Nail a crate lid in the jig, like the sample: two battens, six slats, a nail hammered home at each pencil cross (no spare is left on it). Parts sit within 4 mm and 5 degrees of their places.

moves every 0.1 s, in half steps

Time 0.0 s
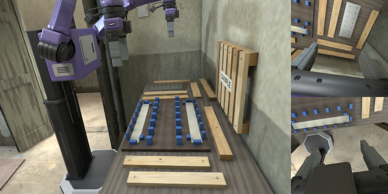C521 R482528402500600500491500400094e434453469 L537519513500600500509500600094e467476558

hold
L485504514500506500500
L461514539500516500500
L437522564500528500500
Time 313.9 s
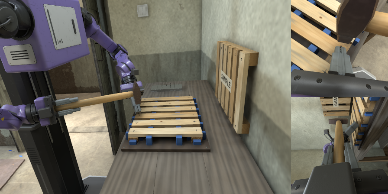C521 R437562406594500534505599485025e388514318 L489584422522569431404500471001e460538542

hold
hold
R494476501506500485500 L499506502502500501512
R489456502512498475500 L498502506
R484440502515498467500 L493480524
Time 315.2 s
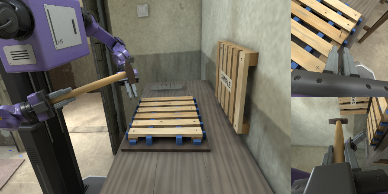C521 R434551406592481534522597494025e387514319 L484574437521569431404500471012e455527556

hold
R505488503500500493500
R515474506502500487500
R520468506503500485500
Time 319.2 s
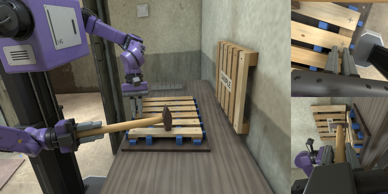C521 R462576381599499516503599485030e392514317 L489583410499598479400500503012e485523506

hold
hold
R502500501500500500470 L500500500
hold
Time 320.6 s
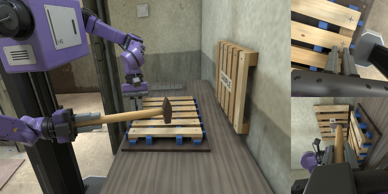C521 R462567381599502516501599484025e392507315 L489583411499598480400500503012e485523505

R500490500
hold
hold
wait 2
L499510502
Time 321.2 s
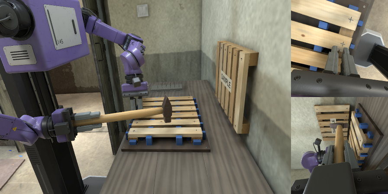C521 R462567381599501516501599484025e392506315 L489583410499598480400500503012e485523505

L499520502
L499524502
L499520502
L499512502
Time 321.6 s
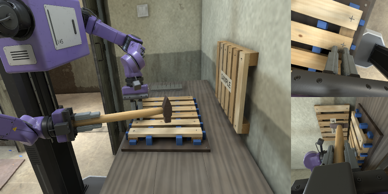C521 R462567381599501516501599484025e392506315 L489586411499598480400500503012e484524505

hold
hold
L500502500500500500496
hold
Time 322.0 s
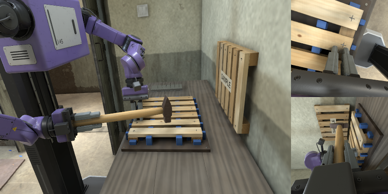C521 R462567381599501516501599484025e392506315 L489587411499598480400500503008e484524505

L502502501500500500497
hold
L502502501500500500497
hold
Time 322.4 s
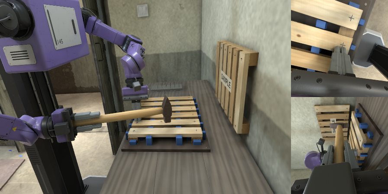C521 R462567381599501516501599484025e392506315 L489587411499598480400499503001e484524505

L502494501
L501482498
L501468498
L499460497
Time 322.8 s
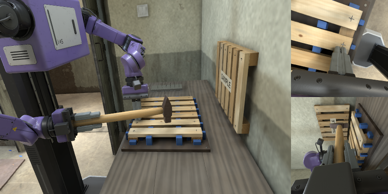C521 R462567381599501516501599484025e392506315 L489585411499598480400500503001e485523505

L498464499
L498476499
hold
hold
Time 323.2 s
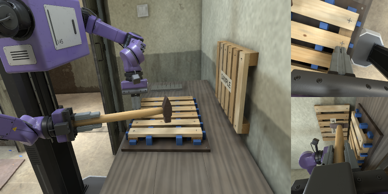C521 R462567381599501516501599484025e392506315 L489580410499598480400500503001e486521505

hold
hold
L511486541500498500500e501498542
L520474584500496500500e500488582
L528474626503492499500e495482618
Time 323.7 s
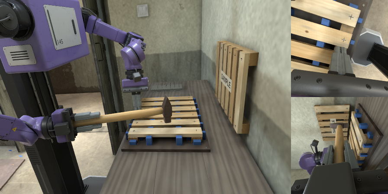C521 R462567380599501516501599485025e392506315 L490579415499598480400500502001e486521510

L527482645504488501500e485478628
L526492651506486502500e475478628
L524498652508486503500e467476627
L523500651509486501500
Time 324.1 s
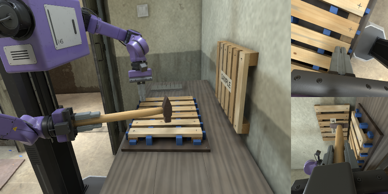C521 R462567381599501516501599484025e392506315 L495577437500598482400500496001e483517530

L522502653509486501500
L523500654509486501500
L525500655508486503500
L526500653506486502500e428460601
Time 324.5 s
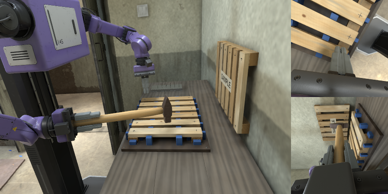C521 R462567381599501516501599484025e392506315 L499577461501599486401499488001e475512549

L524500652506484502500e422462592
L523500651507484500500
L523500651509484501500
L524500652509486501500
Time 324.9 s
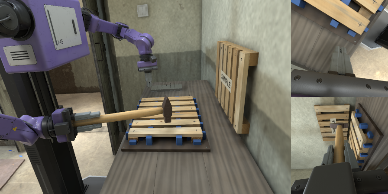C521 R462567381599501516501599484025e392506315 L503577485501599489402499480001e463505563

L524500652509486501500
L524500652507486500500
L524502652506484502500
L524508649506484502500
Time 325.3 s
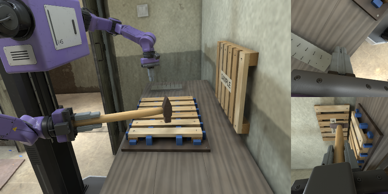C521 R462567381599501516501599484025e392506315 L507577509502600493404500472001e451497572

L522524641508484503500
L516560608
L510592570504494501500
L504590537
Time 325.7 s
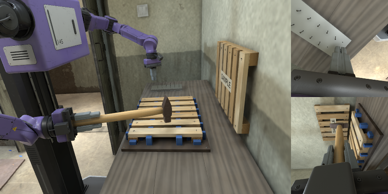C521 R462567381599501516501599484025e392506315 L510584527501600496406499466001e447495574

L502566516
L499540504
L498526499
L498516499
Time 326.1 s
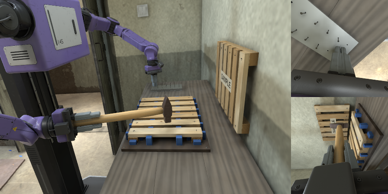C521 R462567381599501516501599484025e392506315 L510593529501600497406500465001e449498573

L497510501500500500512
L499506502
hold
hold
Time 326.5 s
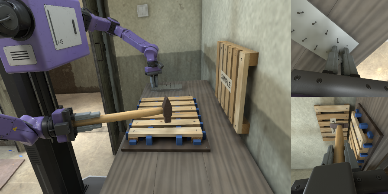C521 R462567381599501516501599484025e392506315 L510594529501600497406500465013e449498572

hold
hold
hold
L503458502
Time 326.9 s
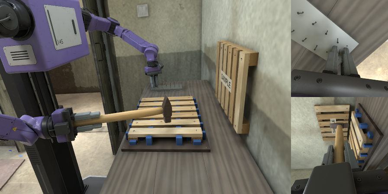C521 R462567381599501516501599484025e392506315 L510594529501600497406500465013e449498572

L505424506497498498500
L510422507487492491500
L512448508476486486500
L516478508466482482500
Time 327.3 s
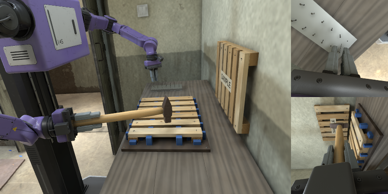C521 R462567381599501516501599484025e392506315 L511584530505600492407501463013e444494575

L523492513462480481500
L526500515460478480500
L528500516460478477500
L526500515460476477500
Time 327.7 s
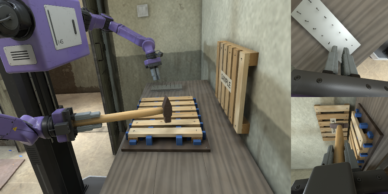C521 R462567381599501516501599484025e392506315 L515584532517595472412501452013e438491577

L526500515463478477500
L525512517464480478500
L523522516469482481500
L517522514479486488500
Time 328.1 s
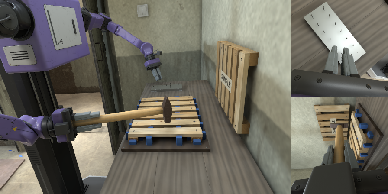C521 R462567381599501516501599484025e392506315 L519585534531585457418501443013e436490577

L509514508
hold
hold
hold
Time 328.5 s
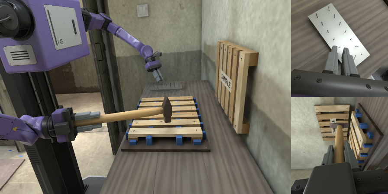C521 R462567381599501516501599484025e392506315 L520587535535582454420500440013e436490577

hold
L503518495505500503500
L507536490510500507500
L507540490
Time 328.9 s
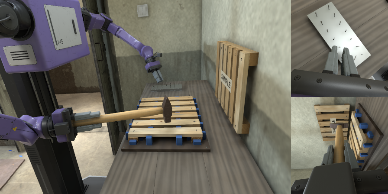C521 R462567381599501516501599484025e392506315 L520589535534583456420500440013e438491577

L505532493507500505500
hold
hold
hold
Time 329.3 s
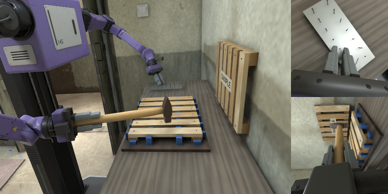C521 R462567381599501516501599484025e392506315 L521593534532585458420500440013e441493576

hold
L500500500500500500495
hold
hold
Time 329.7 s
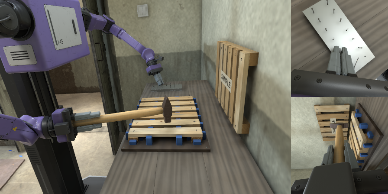C521 R462567381599501516501599484025e392506315 L521593534532585458420500440006e441493576

L500500500500500500497
hold
hold
hold
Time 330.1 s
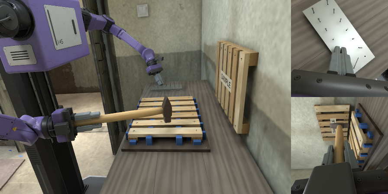C521 R462567381599501516501599484025e392506315 L521593534532585458420500440002e441493576

hold
R466482528501494496500 L499494497488500492500
R434468554501488496500 L501486498480500486500
R405454578501484496500 L500478500481500485500
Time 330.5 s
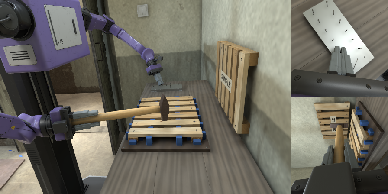C521 R459565384598502519501599484025e392506315 L521592533534582454420500440002e440493576

R397452587502484494500 L501476503486500488500
R400470582502484494500 L502482497490500490500
R414492572501486496500 L507490490487500491500
R442504550502490497500 L508498488488500492500
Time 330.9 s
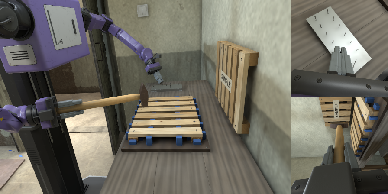C521 R443560397596501527503599485025e389508316 L521589533539576448420500440002e438492577

R468506529 L505508493
L501522498
L500534500
L500530500
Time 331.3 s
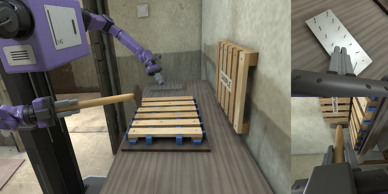C521 R439561400596502530503599485025e389510317 L522591532541573446420500440003e440493576

L500518500502500501504
L500472500
L498430492502500501504
L488414460502502501500
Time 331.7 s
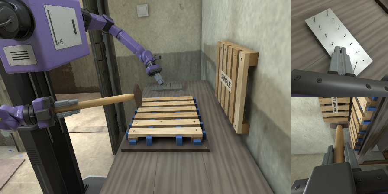C521 R439562400596502529503599485025e389510317 L522589532541574446420500440001e439493576

L473424423502506501500
R497496498 L461454391502510501500
L457478374502512501500
L457492364500514500500
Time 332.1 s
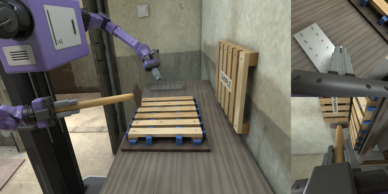C521 R439561400596502529503599485025e389510317 L517580518538575445418500443001e435490577

L455496363500514500500
L452496361500514500500
L452496361502514501500
L452496361502514501500
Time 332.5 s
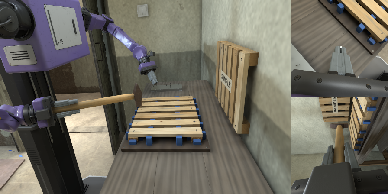C521 R439561400596502530503599485025e389510317 L510580496533575443414500450001e440493576

L454498362502512501500e555546477
L454498362502512501500
L454498362500512500500
L454496362501512498500
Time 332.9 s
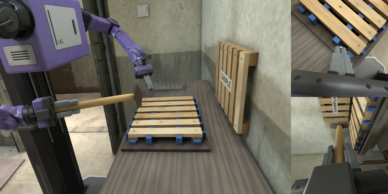C521 R439561400596502530503599485025e389510317 L503579475528576441410500456001e449500572

L454498362501512498500
L454498362503514499500e573570436
L454498362502514501500e571574425
L453498364502514501500
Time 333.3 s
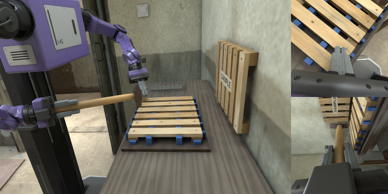C521 R439561400596502530503599485025e389510317 L495579453524577440407500463001e461511563

L454500365502512501500
L460512371502512501500
L467524381500510500500
L478524415
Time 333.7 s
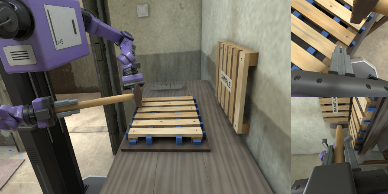C521 R439561400596502530503599485025e389510317 L489581432520577440405500469001e471521547

L488516453
hold
hold
hold
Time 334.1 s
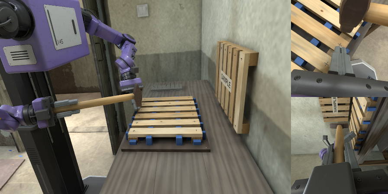C521 R439561400596502530503599485025e389510317 L487583426519577439405500470001e473524542

hold
hold
L505504486
L508508474
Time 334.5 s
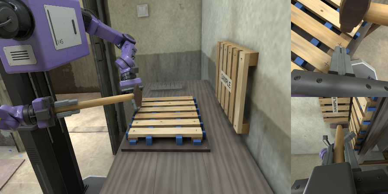C521 R439561400596502530503599485025e389510317 L488583426519577439405500470001e473524542

L508510474
L504510483
L502510494
L498510499
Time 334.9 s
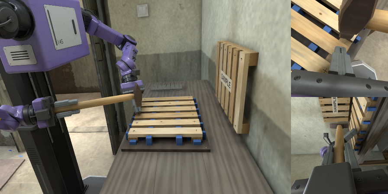C521 R439561400596502530503599485025e389510317 L489585422519577439405500470001e474526538

Le497506498
L499508502502500501500
hold
hold
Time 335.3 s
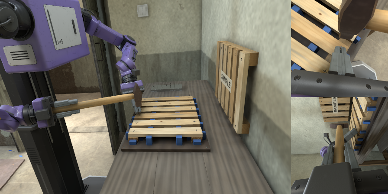C521 R439561400596502530503599485025e389510317 L489585422519577439405500470001e474526538

hold
R498496513499500494500
R495496525
R495496525
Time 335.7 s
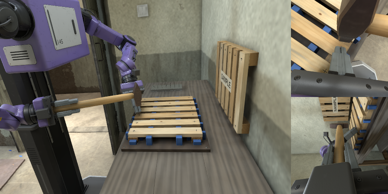C521 R438561402596502529503599484025e388512317 L489585422519576439405500470001e474526538

L499506502502500501490
hold
hold
hold
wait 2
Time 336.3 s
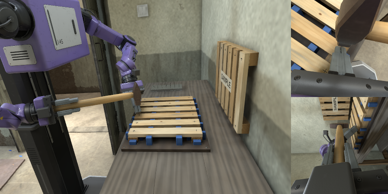C521 R438561403596502530503599484025e388513318 L489585422519576438404500470001e474526538

R499560504499500494500e493546522
R498604506e490572537
R499552502499500494500
R501458498
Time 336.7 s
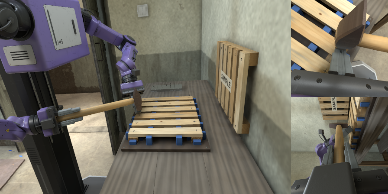C521 R438570404595497530508598484025e387521322 L489585422519576439405500470001e474526538

R502422497
R502436497
hold
hold
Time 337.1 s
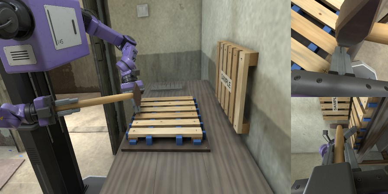C521 R438562404596502530503598483025e388513318 L489585422519576438404500470001e474526538

hold
R502496501502500494500
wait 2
R499556502
R498596503503500495500
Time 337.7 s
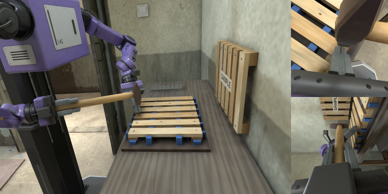C521 R438563404596501530504598483025e388514318 L489585422519576438404500470001e474526538

R499548502
R503460499503500495500
R502426497
R502438497
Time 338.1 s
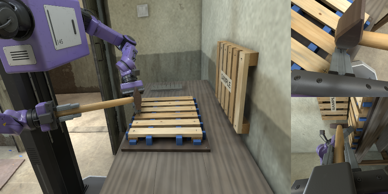C521 R438565404595502530503599483025e388515319 L489585422519577439404500470001e474526538

hold
hold
hold
R502496501
